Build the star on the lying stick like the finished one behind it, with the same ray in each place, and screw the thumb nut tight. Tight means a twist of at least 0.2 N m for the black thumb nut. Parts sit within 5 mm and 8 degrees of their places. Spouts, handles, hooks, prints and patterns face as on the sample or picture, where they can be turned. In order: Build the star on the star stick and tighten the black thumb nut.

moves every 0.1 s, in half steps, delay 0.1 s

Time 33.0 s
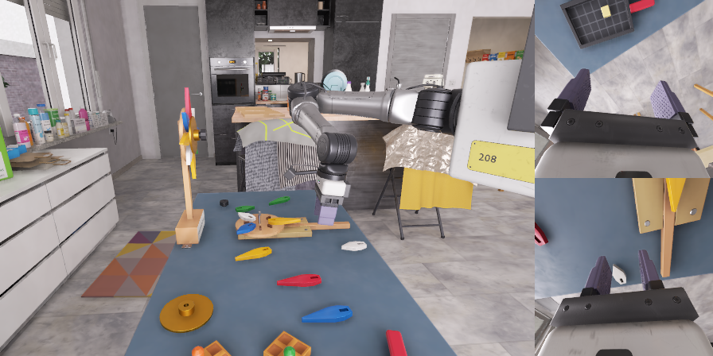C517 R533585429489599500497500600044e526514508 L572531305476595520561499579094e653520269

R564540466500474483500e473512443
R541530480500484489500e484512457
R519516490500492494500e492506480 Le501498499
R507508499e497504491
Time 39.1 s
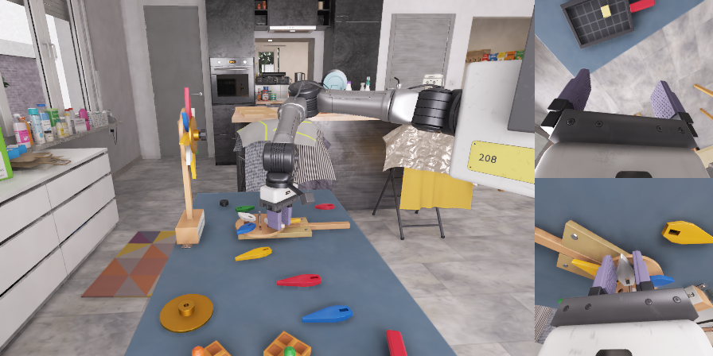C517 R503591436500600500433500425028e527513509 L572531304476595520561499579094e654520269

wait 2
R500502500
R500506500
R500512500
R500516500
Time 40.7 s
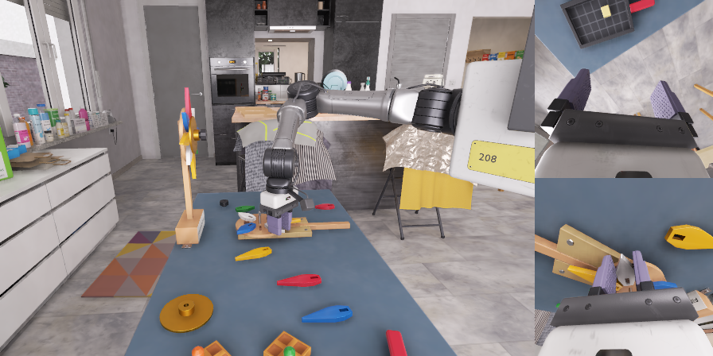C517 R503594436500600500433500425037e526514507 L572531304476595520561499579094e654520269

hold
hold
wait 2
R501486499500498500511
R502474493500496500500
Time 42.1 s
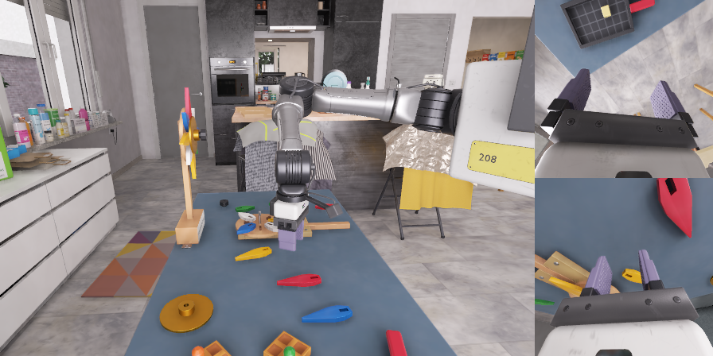C517 R511590406500600500467500405044e516511478 L572531305476595520561499579094e654520269

R523504400499462499500e489500402
R523504400500464500500
R523504400499464501500
R523506403499464501500
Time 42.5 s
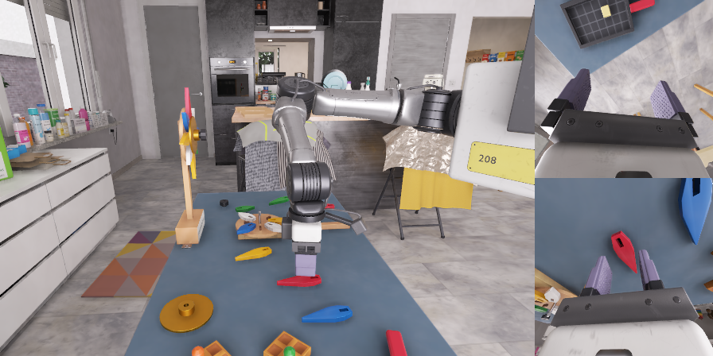C517 R515591387500600500492500400044e514512462 L572531305476595520561499579094e653520269

R520506411500466500500
R518504424500470500500
R512502449500480500500
R506502475500490500500
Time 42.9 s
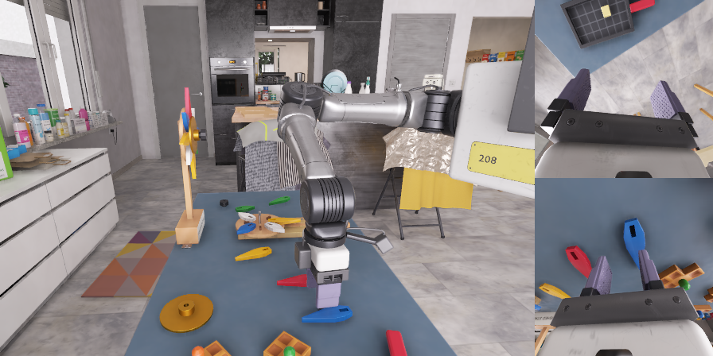C517 R521592366500600500520500402044e517515441 L572531304476595520561499579094e653520269

hold
hold
hold
hold
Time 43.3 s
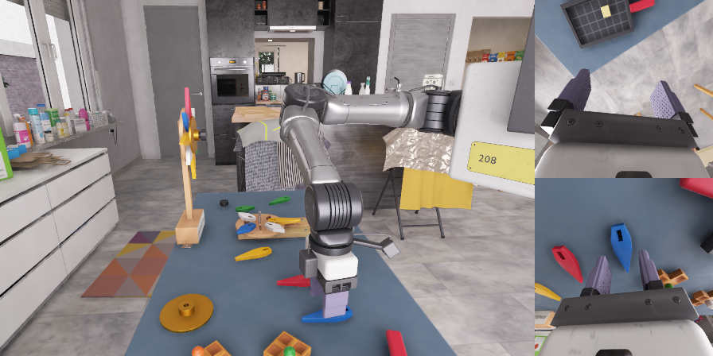C517 R521593364500600500522500403044e517516440 L572531305476595520561499579094e653520269

hold
R500506500
R500514500499500501500
R500524500
R500530500500500500460e502512490
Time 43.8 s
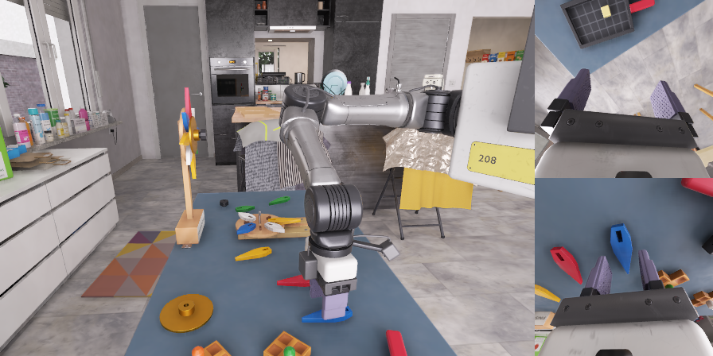C517 R521595364500600500522500403044e517517439 L572531304476595520561499579094e653520269

R500526500500500500460
R500518500500500500460
R499510501500500500460
hold
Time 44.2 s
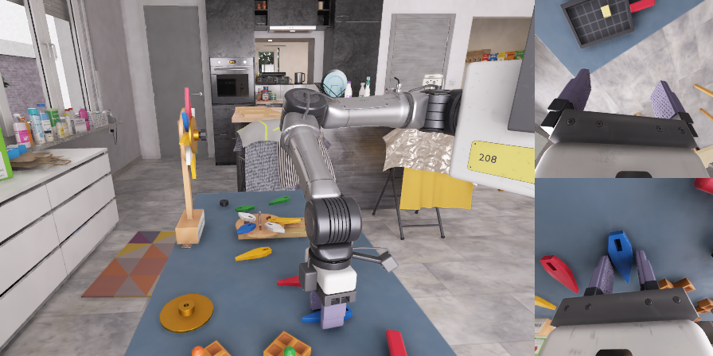C517 R521599364500600500522500403032e517519438 L572531304476595520561499579094e654520269

hold
hold
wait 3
R496486510500506500500
R492470524500512500500
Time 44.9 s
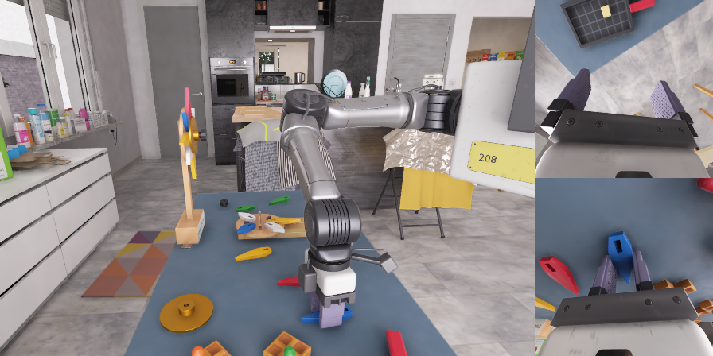C517 R521599364500600500522500402028e517519438 L572531304476595520561499579094e654520269

R486446541500520500500
R482432556500526500500
R480436566500532500500
R480452572500536500500
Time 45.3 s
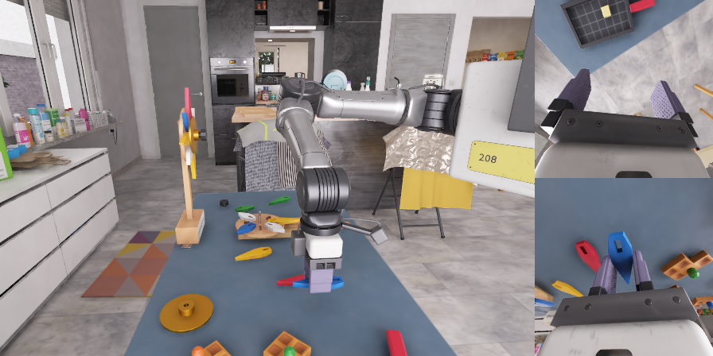C517 R517586376499600499501499400028e515510453 L572531304476595520561499579094e654520269

R479474573501536499500e500474575
R477492575501536499500
R477500575500536500500
R479500573500536500500
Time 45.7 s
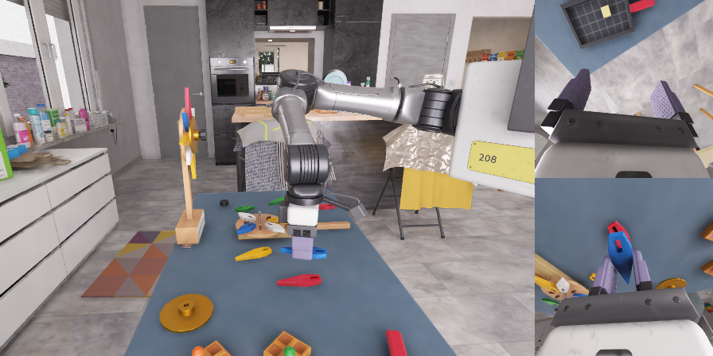C517 R512582393499600499474499404028e515507469 L572531304476595520561499579094e654520269

R479500573500536500500
R479500573500536500500
R477500575500536500500e516496568
R476500573500536500500
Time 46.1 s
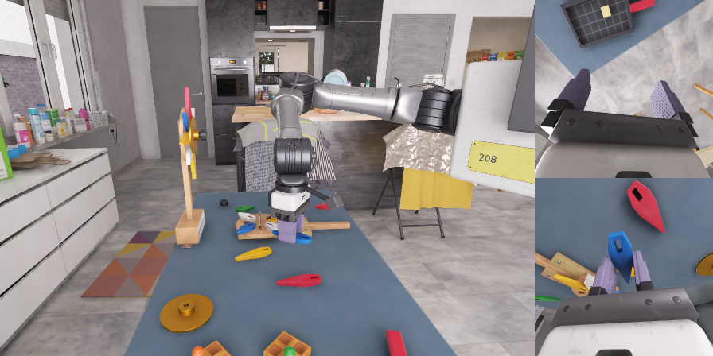C517 R508582407499600499451499413028e517507481 L572531304476595520561499579094e654520269

R476500573500536500500
R477502575501536499500
R479500573501536499500
R479500573500536500500
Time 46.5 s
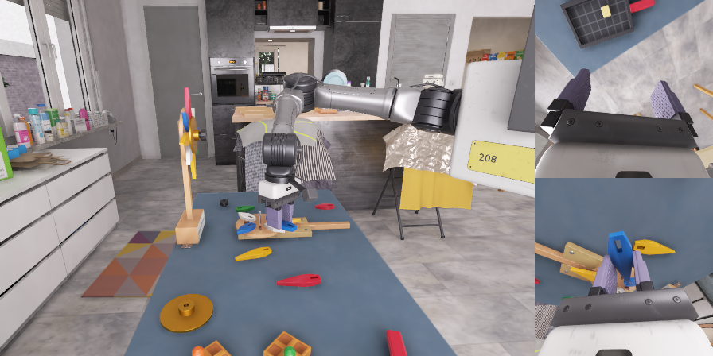C517 R502582423500600500429500430028e521508496 L572531305476595520561499579094e654520269

R479500573501536501500
R477500575501536501500e529506553
R476500573500536500500e532502553
R477500572500536500500e532510550
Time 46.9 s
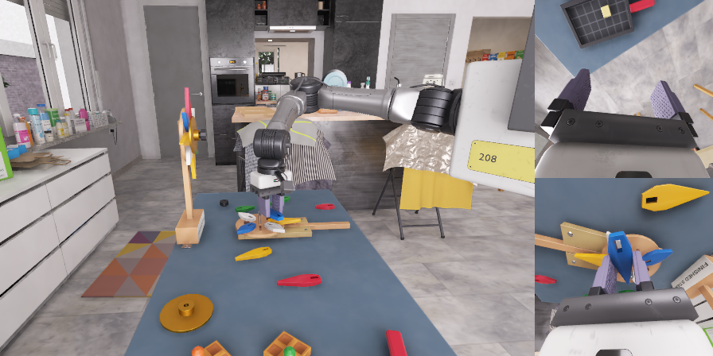C517 R497582440499600500412499452028e528510510 L572531304476595520561499579094e654520269

R479500573500536500500e533522549
R477500575500536500500e533524546
R479502570500534500500e533520543
R480508566500532500500
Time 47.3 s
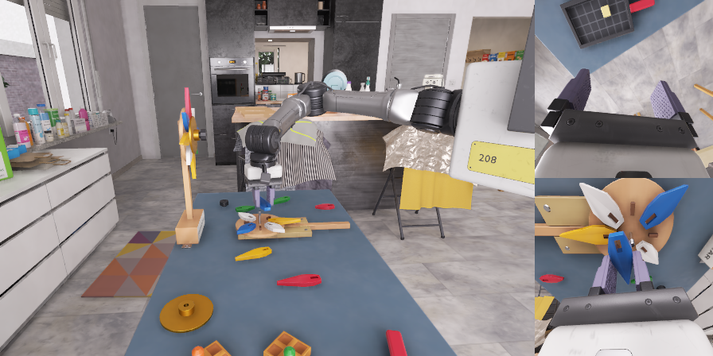C517 R492582458500600500402500481028e537515523 L572531305476595520561499579094e654520269

R485524548500524500500
R491536531503516500500
R494534514
R497524503500502500500
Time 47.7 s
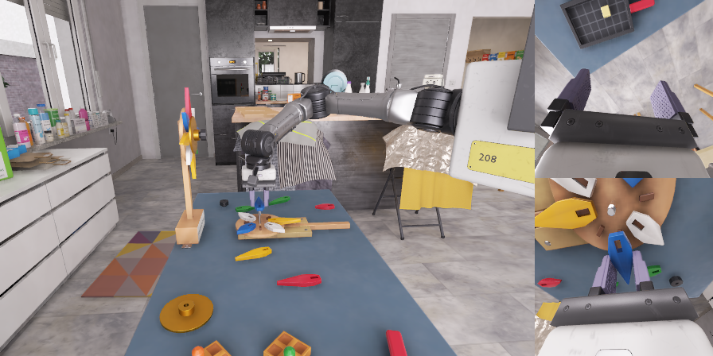C517 R489588466500600501400500494028e539517526 L572531305476595520561499579094e654520269

R500514500
hold
hold
hold
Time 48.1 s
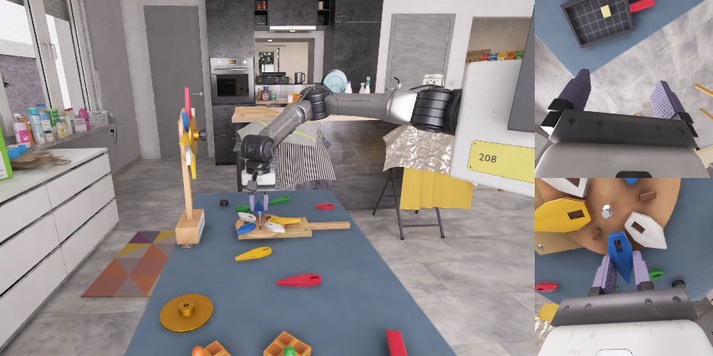C517 R489590466500600500400500495028e538517525 L572531304476595520561499579094e654520269

hold
R500502500
R500508500
R501514499499498501500
R501516499
R500512500500500500500
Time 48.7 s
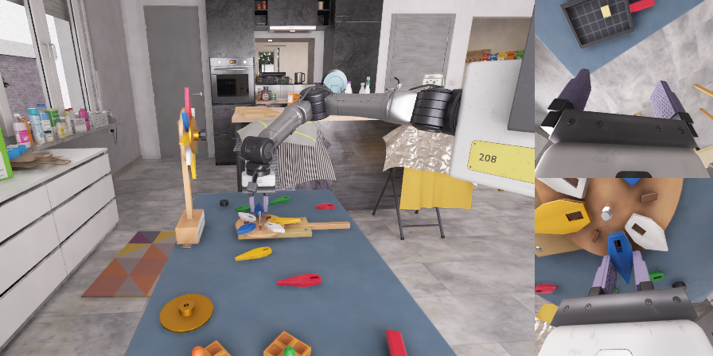C517 R489592466499600500400499494028e538518525 L572531305476595520561499579094e654520269

R500510500
hold
hold
R500502500500500500510
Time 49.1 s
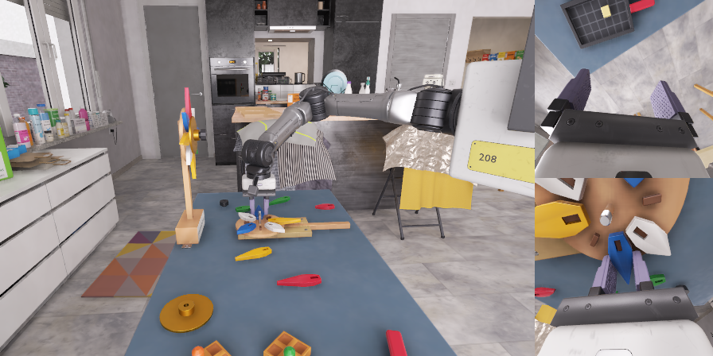C517 R489594466499600500400499494028e538518525 L572531305476595520561499579094e654520269

R500502500500500500505
hold
R500500500
hold
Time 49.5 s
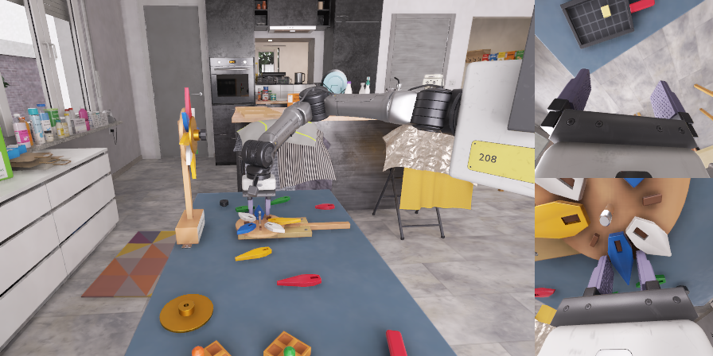C517 R489594466499600500400499494038e538518525 L572531304476595520561499579094e654520269

hold
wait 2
R500486500500500500511
R501470496500502500500
R503452483497508500500
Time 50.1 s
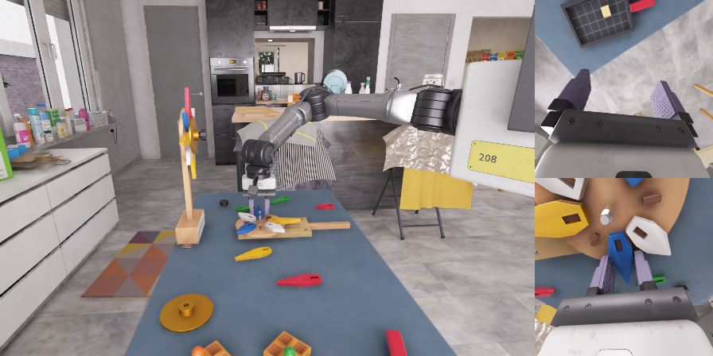C517 R489593466499600500400499494033e538518525 L572531304476595520561499579094e654520269

R509444469493516498500
R514460454489526500500
R517480442487532501500
R518492438487532501500e485488481
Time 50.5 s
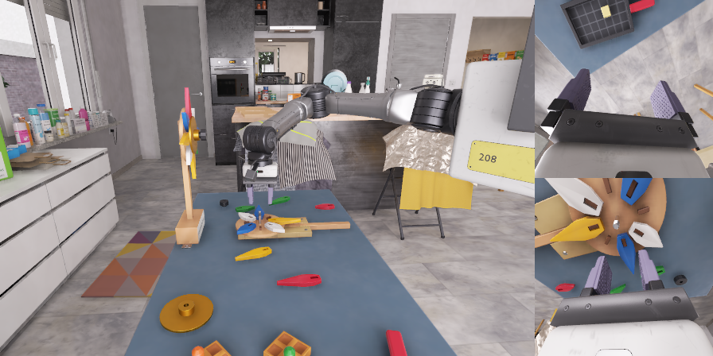C517 R491583459499600495400499506044e539516525 L572531305476595520561499579094e654520269

R517498437489532503500
R517500437487534504500
R518500438487534504500
R517500440487534504500
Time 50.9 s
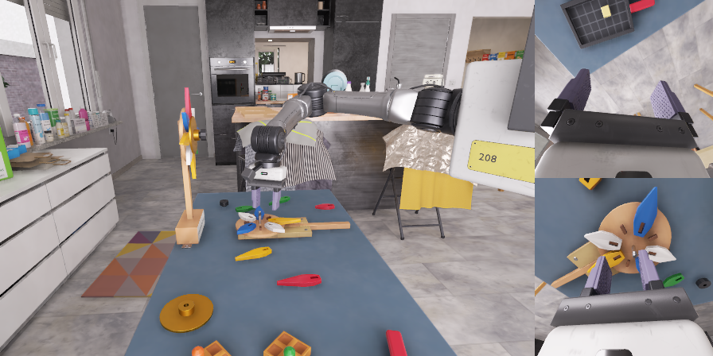C517 R495582445495599487405499531044e535515521 L572531304476595520561499579094e654520269

R517500437487534504500
R515498438487534507500
R517498440489534508500
R517500440489534508500e475492460
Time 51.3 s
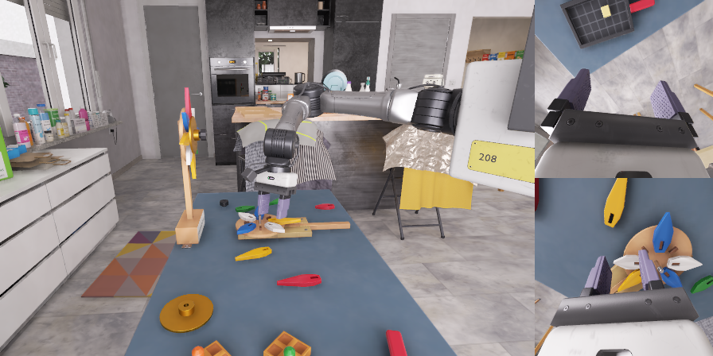C517 R499582432486597480416500555044e531514515 L572531304476595520561499579094e654520269

R515500438490534510500
R514500439490534510500
R515502441491534508500
R515506441493534510500
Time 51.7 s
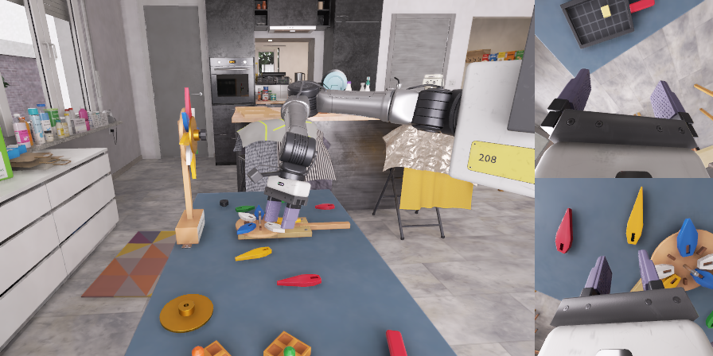C517 R503582418474594477433500574044e525513506 L572531305476595520561499579094e654520269

R515512441491534511500
R515516441491534511500
R517518442494534511500e473514420
R515518441496534513500e475510413
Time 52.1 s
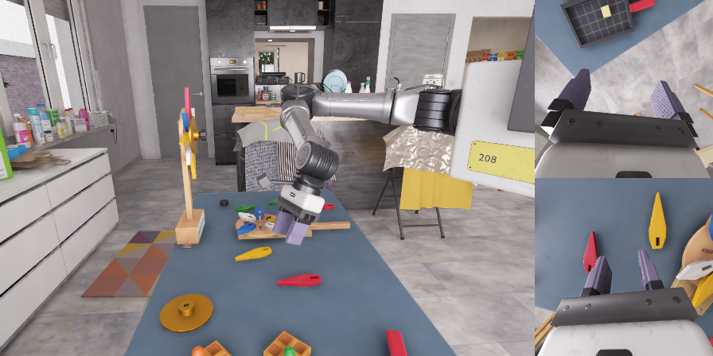C517 R506584405461590480455500589044e519516491 L572531305476595520561499579094e654520269

R515520444496534513500
R515518449497530511500
R512516458498526510500
R509510472497516506500
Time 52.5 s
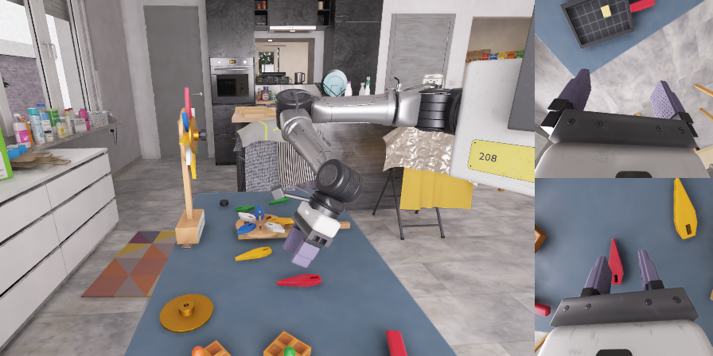C517 R509588393449585489478500598044e515520472 L572531304476595520561499579094e654519269

R503506486499508504500
hold
hold
R500500500
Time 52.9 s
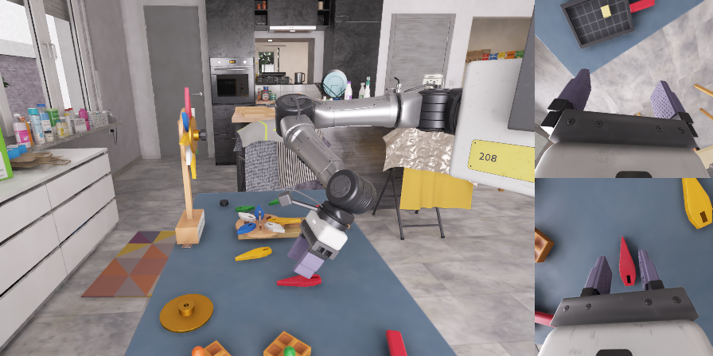C517 R511590389445583492486500599044e514522466 L572531305476595520561499579094e654519269

hold
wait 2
R500506500
R500514500
R500524500500500497500
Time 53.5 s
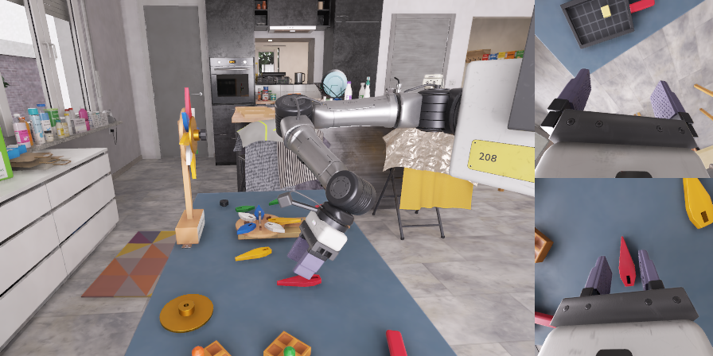C517 R511591389445583492486500599044e514523465 L572531305476595520561499579094e654519269

R500530500500500497460e500510494
R500526500500500500460
R501516499500500500460
R500508500500500500460
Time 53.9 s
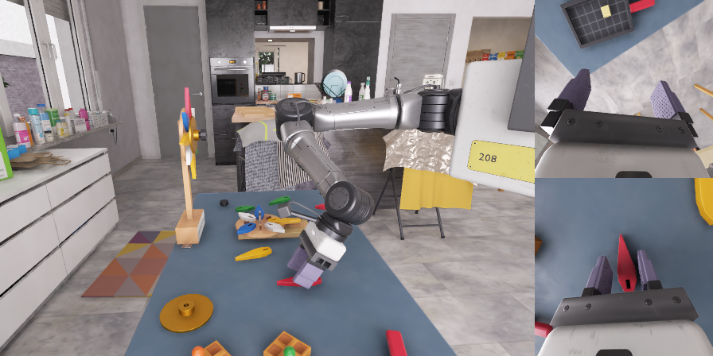C517 R511596389446584492486500599037e514525464 L572531304476595520561499579094e654520269

hold
hold
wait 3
R491488511
R482472528
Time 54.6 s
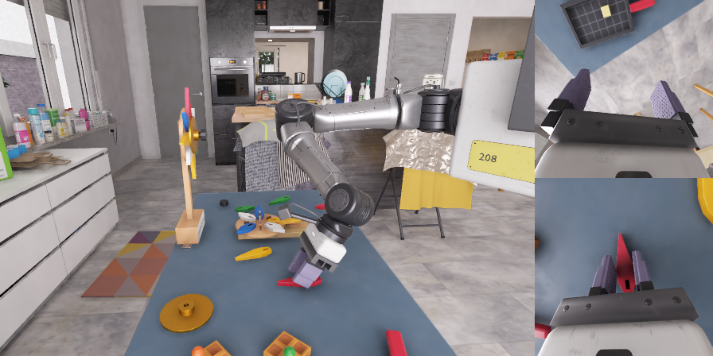C517 R511597388446584492486500599028e514526464 L572531304476595520561499579094e654520269

R469456549500502500500
R458450566
R450462578500504500500e515470588 Le501500499
R446480585e521478588
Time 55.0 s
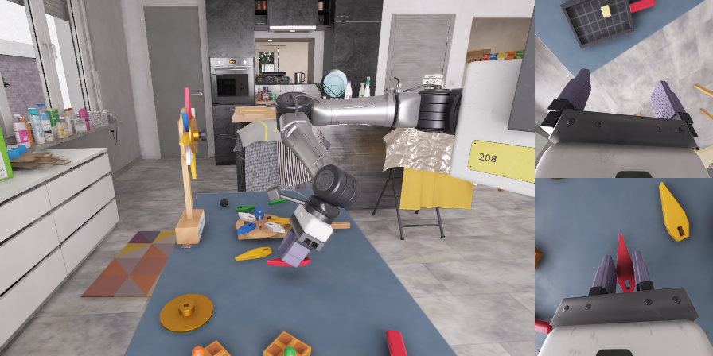C517 R504588398446584493487500599028e515521477 L572531304476595520561499579094e654520269

R443492588500504500500e525490584
R443498588e529498585
R443500588500504500500e532502580
R443500588501504501500e534500576
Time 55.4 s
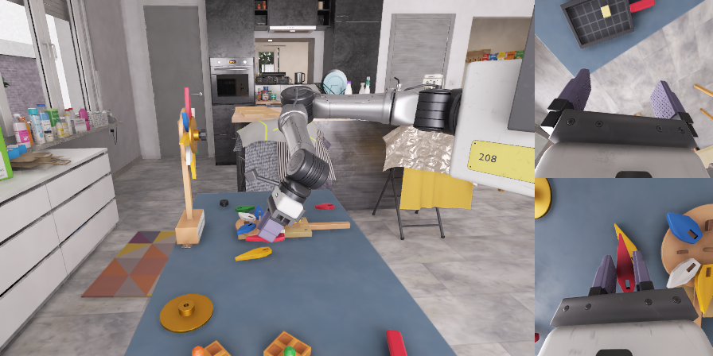C517 R490586420446584494490500599028e522518501 L572531304476595520561499579094e654520269

R443502588501504501500e534500564
R445504587500504500500e533502557
R450506578500504500500e530504549
R458506566e525500537
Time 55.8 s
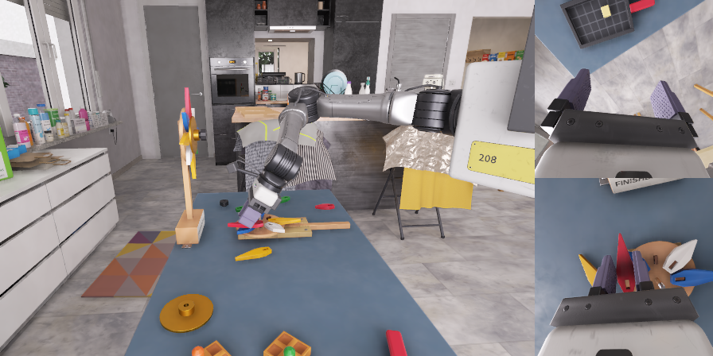C517 R479586437446584496493500600028e528518511 L572531304476595520561499579094e654520269

R472508543
R487504521
R494502506500502500500
R499502501
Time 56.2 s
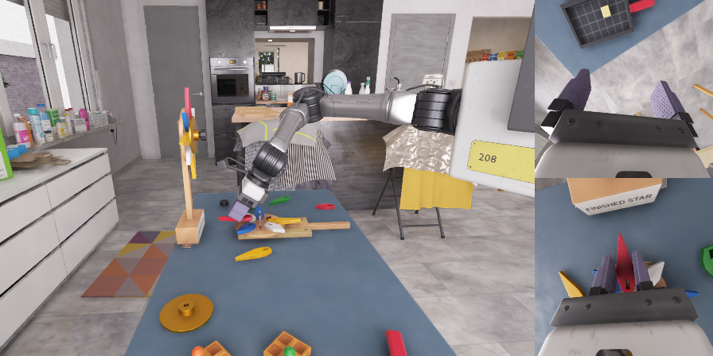C517 R473587447446584496493500600028e532519517 L572531305476595520561499579094e654520269

hold
R500500500
hold
hold
R500502500
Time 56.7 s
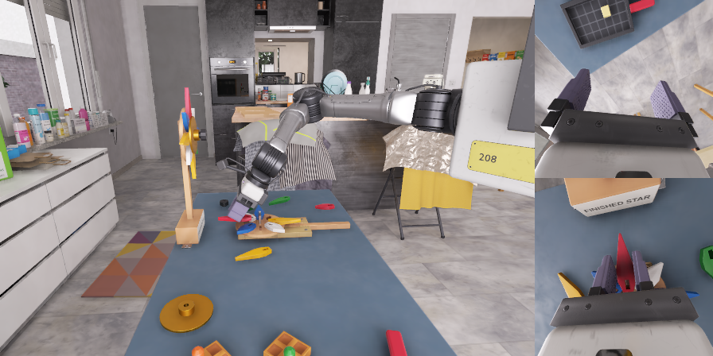C517 R472588447446584497494500600028e531519517 L572531304476595520561499579094e654520269

R501506499
R501512499
R500516500500498500500
R500514500
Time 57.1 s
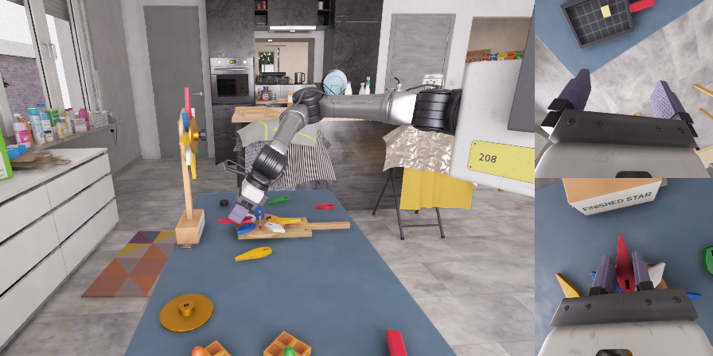C517 R472590447446584497494500600028e531519516 L572531304476595520561499579094e654520269

R500510500
hold
hold
R500502500500500500510
R500502500500500500505
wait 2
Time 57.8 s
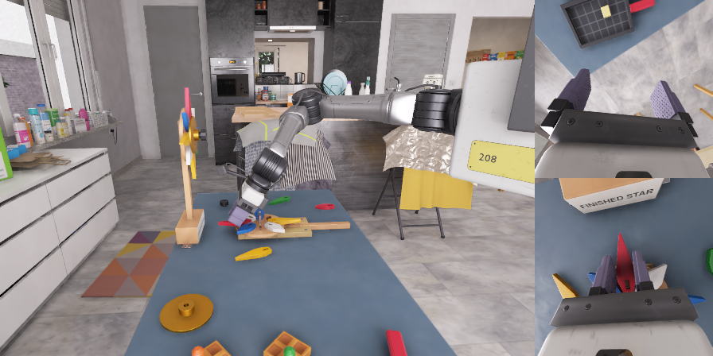C517 R472591447446584496493500600028e531520516 L572531305476595520561499579094e654520269

hold
hold
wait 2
R500486500500500500511
R500474506
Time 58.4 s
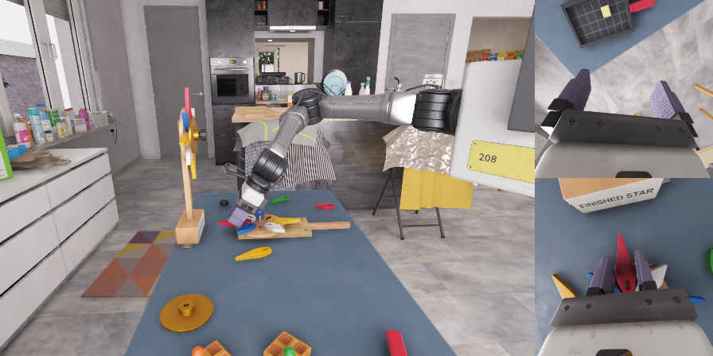C517 R472591447446584496493500600033e531520516 L572531304476595520561499579094e654520269

R502476526500496506500
R505482548498492510500
R507490574497488514500
R507496591498486518500
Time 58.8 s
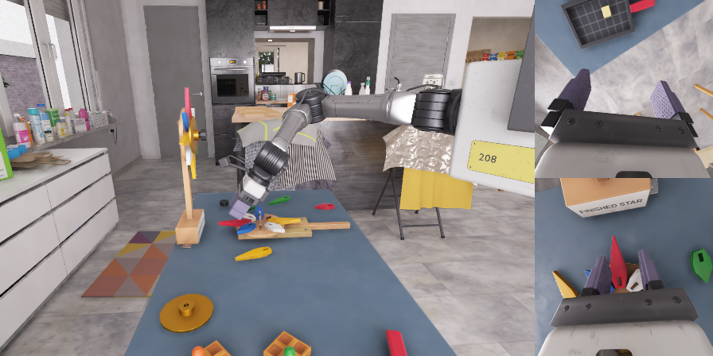C517 R473586454442581493489501599044e540520526 L572531304476595520561499579094e654520269

R508498598497484520500
R508500598497482520500
R510506588497484517500
R507512571497488514500
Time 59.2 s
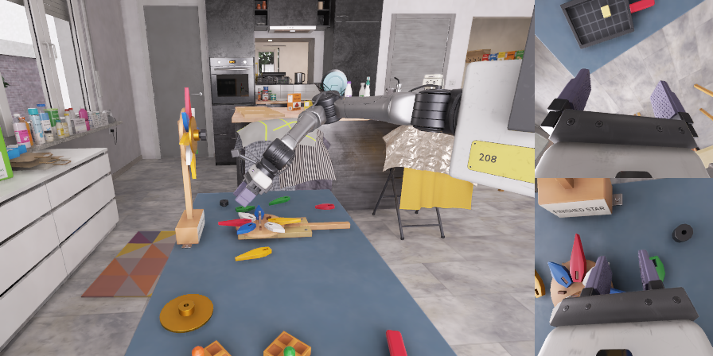C517 R474586473433573485478500598044e554523539 L572531305476595520561499579094e654520269

R503516547498492510500
R501514524
R500508508499500501500
hold
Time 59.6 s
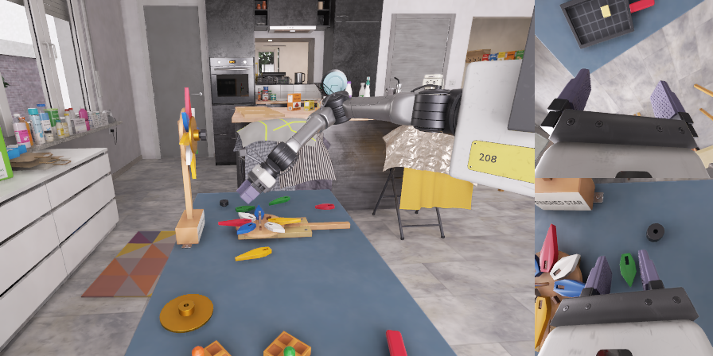C517 R475589484429567479472500596044e563523544 L572531305476595520561499579094e654520269

hold
hold
hold
R499506499
R500514500500498500500
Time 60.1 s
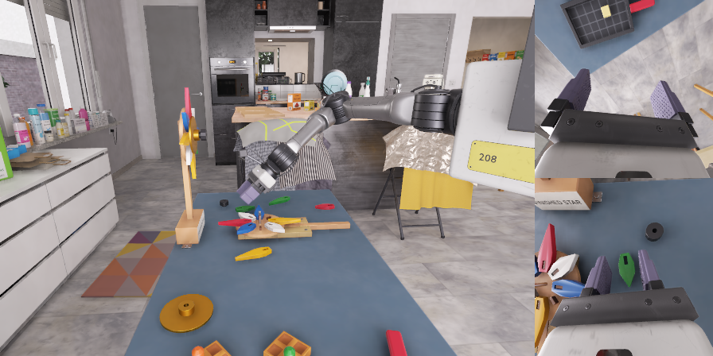C517 R475589485429567479472500596044e563523544 L572531304476595520561499579094e654520269

R500524500
R500530500500500500460
R500524500500500500460
R500516500500500500460
